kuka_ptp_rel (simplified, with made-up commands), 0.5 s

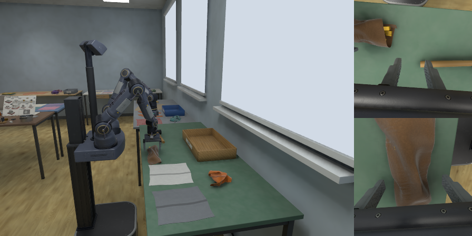R joints -9 43 3 118 -34 25 -47, 388 -86 52, 0 15 -99, -100 -1 0, 104. L joints -13 27 9 108 -28 56 40, 411 106 192, 0 0 -100, 0 100 0, 41. Torso joints 594. Base. Camera 312 -1622 688, 17 95 -25, 99 -17 0

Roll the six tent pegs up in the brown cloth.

R: PTP_REL {A1 -0.17, A2 2.10, A3 -1.07, A4 -0.49, A5 -0.86, A6 -1.81, A7 0.48}
